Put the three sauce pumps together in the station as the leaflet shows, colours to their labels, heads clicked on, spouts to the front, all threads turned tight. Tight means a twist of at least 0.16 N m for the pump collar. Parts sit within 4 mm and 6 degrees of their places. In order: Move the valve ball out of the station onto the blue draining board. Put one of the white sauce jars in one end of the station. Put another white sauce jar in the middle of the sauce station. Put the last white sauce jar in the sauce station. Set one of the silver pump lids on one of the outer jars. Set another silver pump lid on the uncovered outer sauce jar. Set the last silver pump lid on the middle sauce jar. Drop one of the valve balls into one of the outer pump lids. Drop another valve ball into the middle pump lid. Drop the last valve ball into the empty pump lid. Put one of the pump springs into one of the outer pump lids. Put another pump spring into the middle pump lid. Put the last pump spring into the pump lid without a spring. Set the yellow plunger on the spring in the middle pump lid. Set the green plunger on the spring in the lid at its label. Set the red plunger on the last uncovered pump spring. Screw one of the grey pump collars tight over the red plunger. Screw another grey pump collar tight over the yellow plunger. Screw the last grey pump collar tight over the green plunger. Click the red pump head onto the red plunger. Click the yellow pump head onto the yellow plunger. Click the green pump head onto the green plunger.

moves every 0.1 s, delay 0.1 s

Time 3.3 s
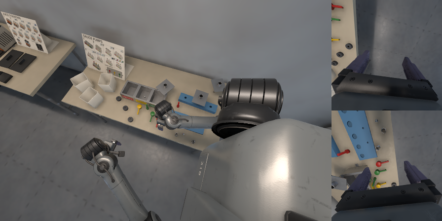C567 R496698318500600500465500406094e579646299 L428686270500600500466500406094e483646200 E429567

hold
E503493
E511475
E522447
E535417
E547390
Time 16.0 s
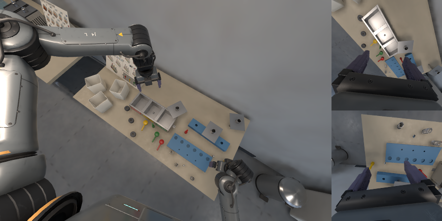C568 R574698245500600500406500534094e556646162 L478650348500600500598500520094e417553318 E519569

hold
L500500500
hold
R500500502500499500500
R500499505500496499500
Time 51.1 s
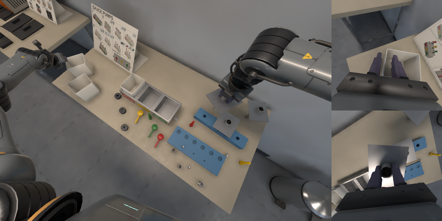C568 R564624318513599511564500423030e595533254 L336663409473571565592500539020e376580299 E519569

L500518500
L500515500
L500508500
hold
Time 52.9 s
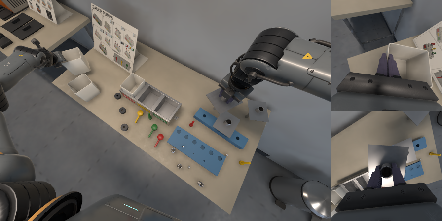C568 R564624318513599511564500424030e595533254 L336653408470571564591500542006e371573296 E519569

L515450493500495499500
L526458487500495500500
L536468482500495500500
L543479478500495500500
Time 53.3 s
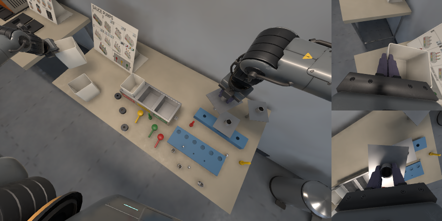C568 R564624318513599511564500423030e595533254 L347634403465571562587500549006e363565287 E519569

L547488476500495500500
L548494476500495500500
L549496476500495499500e502495502
L549496476500495499500e506492508
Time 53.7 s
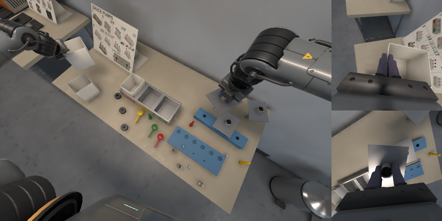C568 R564624318513599511564500423030e595533254 L367630391461571559583500555006e361564285 E519569

L549496476500495500500
L549497475499495500500
L549497475499495500500
L546497477499495500500e523487524
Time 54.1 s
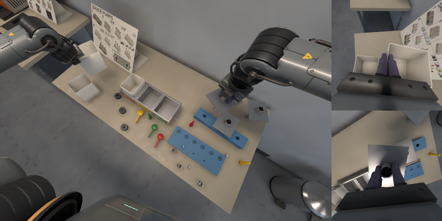C568 R564624318513599511564500423030e595533254 L388628380457571556580500561006e367561292 E519569

L543498480500496499500e527479525
L544497479500496499500e537462526
L546497476499495500500e550449527
L546495475499494500500e558448524
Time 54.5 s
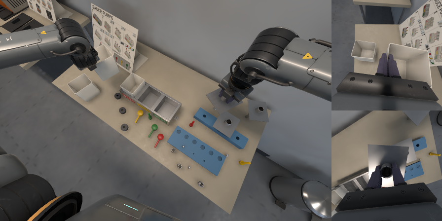C568 R564624318513599511564500423030e595533254 L408626370454571554576500565006e383545302 E519569

L547495475499494500500e563456520
L547496475500495500500e565464515
L548497474500495500500e565471510
L549496474499495500500e564477505
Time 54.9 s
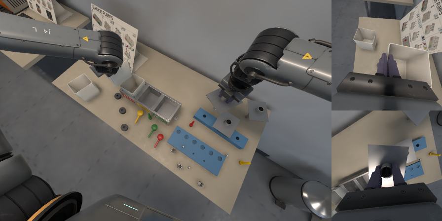C568 R564624318513599511564500423030e595533254 L428624359450571550571500571006e410529308 E519569

L550496474499495500500e563482501
L550497475500495500500e565482495
L549500475500495500500e568481487
L547508476500495499500e567489484
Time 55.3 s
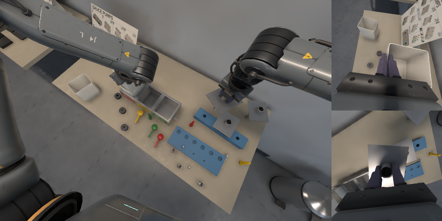C568 R564624318513599511564500423030e595533254 L449623347446571546565501576006e439521305 E519569

L543520478500495499500e563502487
L533532482500496500500e553516494
L521541489500496500500e537529504
L510541494500496499500e523532509
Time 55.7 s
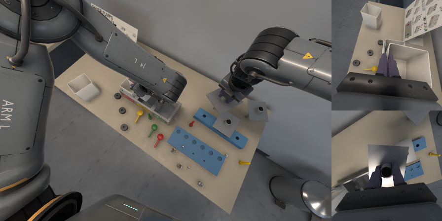C568 R564624318513599511564500423030e595533254 L464636339443570542559501580006e463527303 E519569

L504532498
L501519500500499500500
L500507500
hold
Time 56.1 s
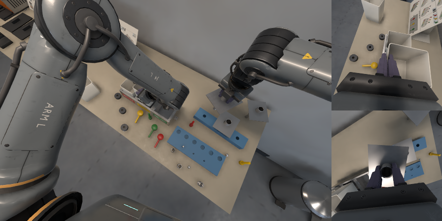C568 R564624318513599511564500423030e595533254 L465646338442571540557501582006e467535305 E519569

hold
hold
hold
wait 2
L500504500503499498500
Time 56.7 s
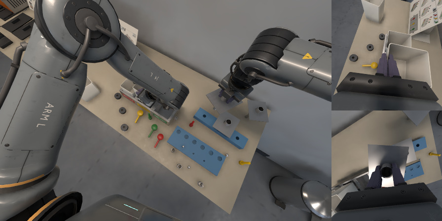C568 R564624318513599511564500423030e595533254 L465646338442571540557501582006e466535305 E519569

L501509499505499497500
L500512499
L500512500501500499500e500513505
L500515501e498516507
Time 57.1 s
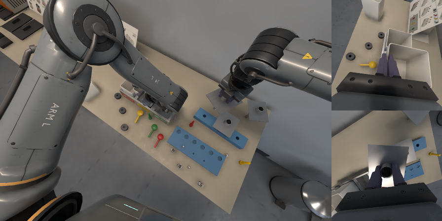C568 R564624318513599511564500423030e595533254 L465651338443570543557495582006e467539307 E519569

L500519501e500520507
L500526500e503527507
L501531500e501530508
L501527500e501527506
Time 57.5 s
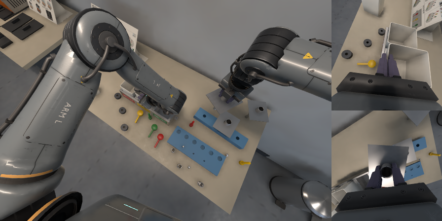C568 R564624318513599511564500423030e595533254 L465662338443571543556495582006e467550310 E519569

L500521500e501523504
L500515500e501515502
L500510500e501510501
L501505501e500507501
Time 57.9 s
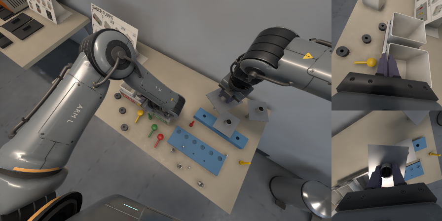C568 R564624318513599511564500423030e595533254 L465669338443570543556495582006e468557311 E519569

hold
hold
hold
L500502500500500500514
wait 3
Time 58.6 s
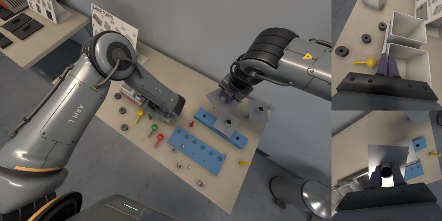C568 R564624318513599511564500423030e595533254 L465669338443570543556495582006e467558311 E519569

hold
hold
hold
hold
L501486500
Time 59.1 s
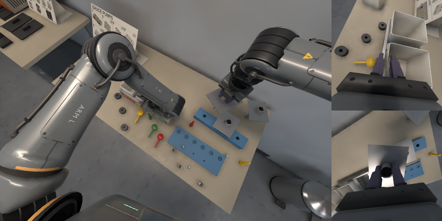C568 R564624318513599511564500423030e595533253 L465669338443570543556495582020e467558311 E519569

L499473500500500499510
L490467503498501497500
L479467505496502495500
L466473508495503494500e449461504
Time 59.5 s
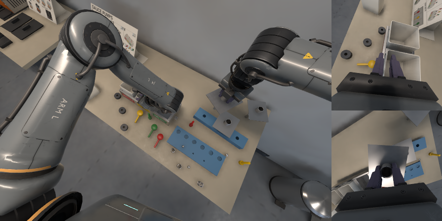C568 R564624318513599511564500423030e595533253 L460656339447574542558495582030e457545313 E519569

L456481509494503493500e436468503
L451488508494503492500e421481502
L449492508493503492500e410494498
L449494509493503492500e406503490
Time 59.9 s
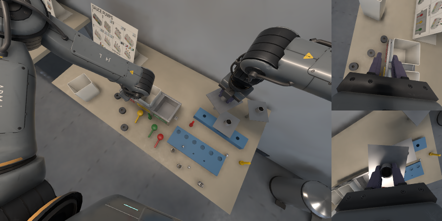C568 R564624318513599511564501424030e595533253 L440650343458583536561496579030e423535314 E519569

L450495510494503492500e408510480
L450496509494503492500e413516471
L450497508493503493500e420524465
L450499509493504493500e428535461
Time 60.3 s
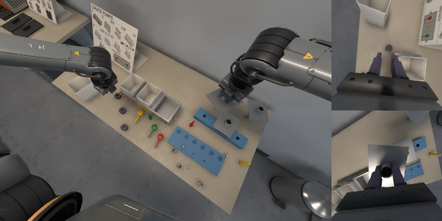C568 R564624318513599511564501424030e595533253 L418648347470591529564497577030e385542302 E519569

L449503509493504493500e439542460
L448507508493503493500e454540463
L449510508493503493500e468535469
L450510509493504493500e477527474
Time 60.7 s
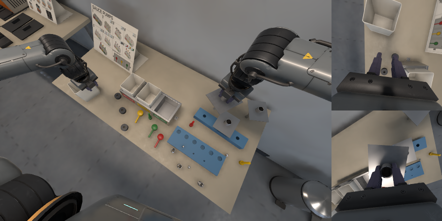C568 R564624318513599511564500423030e595533254 L396650352482596520568498573030e363559287 E519569

L449510508493504493500e487518484
L450510508493503494500
L451511509493503494500
L454513509493504494500
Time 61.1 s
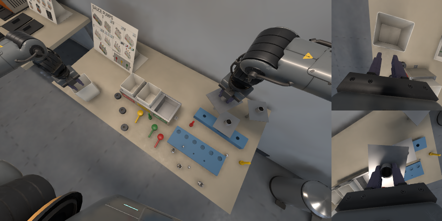C568 R564624318513599511564500423030e595533254 L373655356493599509571499570030e360564283 E519569

L458515508493503494500
L468515506495502496500
L480513504497502498500
L491508501
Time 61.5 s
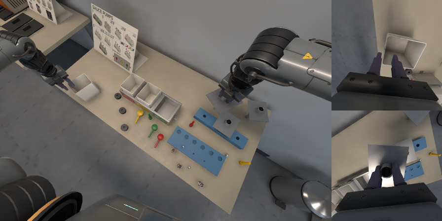C568 R564624318513599511564500423030e595533254 L359662358500600500574500567030e365565290 E519569

L497502500
L499500500500500500500
hold
hold
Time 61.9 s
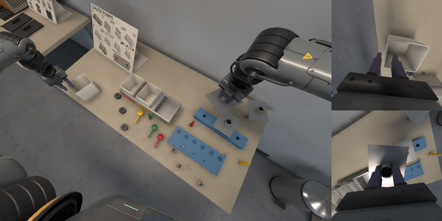C568 R564624318513599511564500423030e595533254 L358662358500600500574500567030e365566290 E519569

hold
hold
L499509500500500500491
L498518499500499500489
L499521499
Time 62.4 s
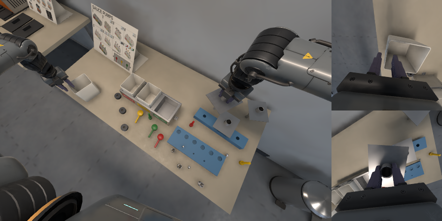C568 R564624318513599511564500423030e595533254 L358666358500600500574500568030e366567291 E519569

L500520500500500500500e503513504
L500518500e502513504
L500514500e503506502
L500507501
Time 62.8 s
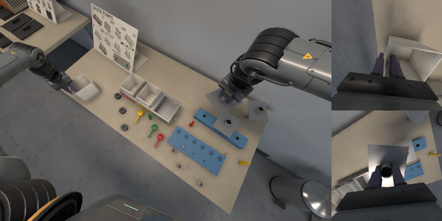C568 R564624318513599511564500423030e595533254 L357674358500600500574500568019e368571292 E519569

hold
L500500500
L500500500500500500481
hold
hold
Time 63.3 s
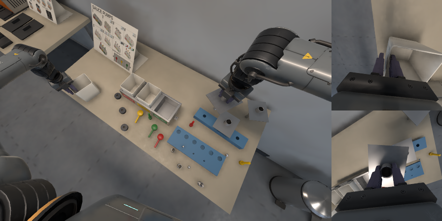C568 R564624318513599511564500423030e595533254 L357675358500600500574500568019e368571293 E519569

hold
hold
hold
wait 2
L503485500
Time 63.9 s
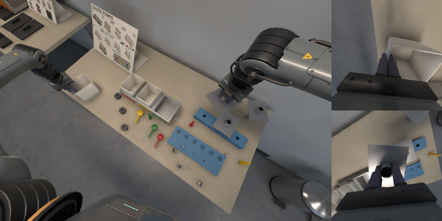C568 R564624318513599511564500423030e595533254 L357675358500600500574500567006e368571293 E519569

L507469500
L515458501500499500500
L524455500500498500500
L534459500500498500500
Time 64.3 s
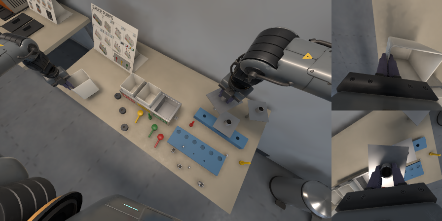C568 R564624318513599511564500424030e595533254 L364658358500600500573500569006e364566288 E519569

L542465499499498499500
L548471499499498499500
L550476500500498500500e506488506
L551478499500498500500e509484509
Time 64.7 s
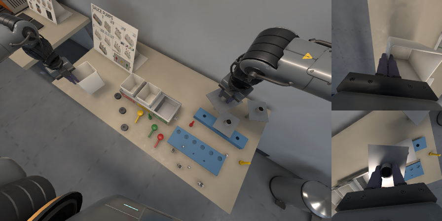C568 R564624318513599511564500423030e595533254 L384645357499600500571500571006e365562289 E519569

L552478499500498499500e511485511
L551479499500498499500e514486514
L551479499500498499500e517483515
L551479499500498500500e520481516
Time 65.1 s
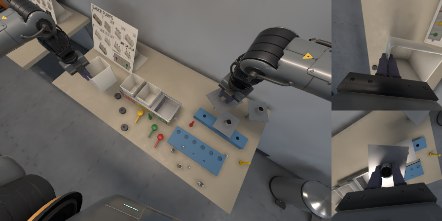C568 R564624318513599511564500423030e595533254 L407635356500600500568500573006e371555294 E519569

L551479498500498500500e522477515
L552481495500498499500e524475514
L551484490500498499500e523476511
L551487485e522480510
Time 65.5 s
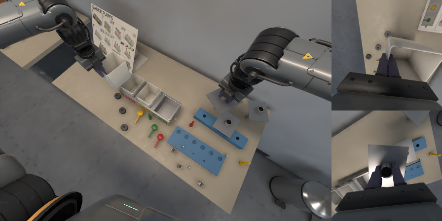C568 R564624318513599511564500423030e595533254 L429627353500600500566500575006e381544300 E519569

L551490481500498499500e523480509
L549493477e523483508
L548495475500498500500
L548496474500498500500
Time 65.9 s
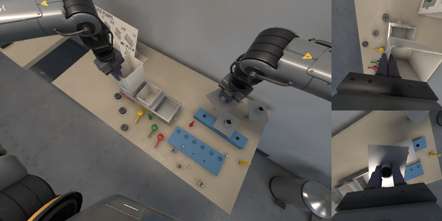C568 R564624318513599511564500423030e595533254 L451624343500600500564500577006e392537304 E519569

L548497474500498499500
L549498474500498499500e531487509
L548499473500498500500e537482507
L548502473500498500500e538489508
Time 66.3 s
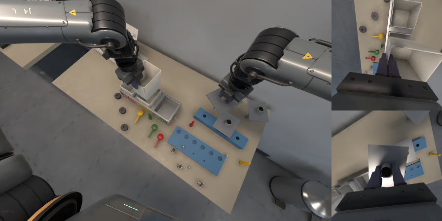C568 R564624318513599511564500423030e595533254 L472623331499600500561500579006e406532308 E519569

L546508474499498499500e537499509
L540521478499498499500e535508511
L532534483500498499500e532517513
L521543489e523528515
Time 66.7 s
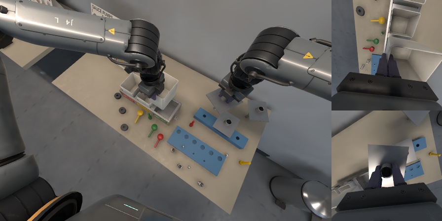C568 R564624318513599511564500423030e595532254 L490632321500600499559501581006e422535313 E519569

L511546495500498499500
L503538498
L500526500501499500500
L500513501
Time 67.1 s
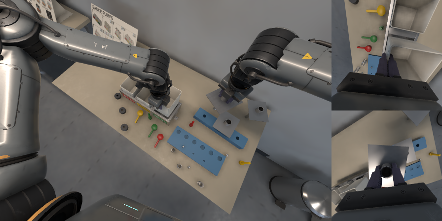C568 R564624318513599511564500423030e595533254 L493649319500600500557500582006e427546317 E519569

hold
hold
hold
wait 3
L499504500502500499500
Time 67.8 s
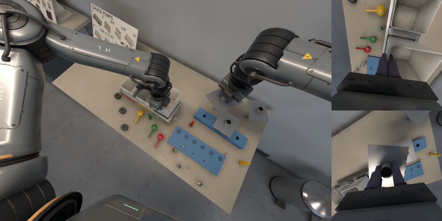C568 R564624318513599511564500423030e595533254 L493650319500600500557500582006e427547318 E519569

L499509499503500498500
L499511499502500498500
L499512501
L500516501
